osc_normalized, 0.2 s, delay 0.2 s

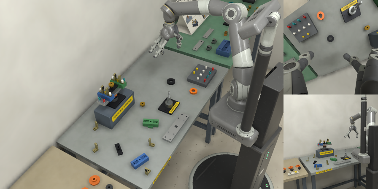R 623 -69 282, -1 0 -100, 32 95 0, 95, tips 0 -66 176, 30 122 159, 0 52 178, -30 122 159. Base. Camera -455 1213 1494, 53 -49 -69, -72 -69 -6

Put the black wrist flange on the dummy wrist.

[0.000, 0.003, -0.170, 0.000, 0.000, 0.000, 0.04, 0.000, 0.037, -0.003, 0.000, 0.000, 0.000, 0.000, -0.016, 0.000, 0.000, 0.000, 0.000, 0.000, 0.000, 0.000]
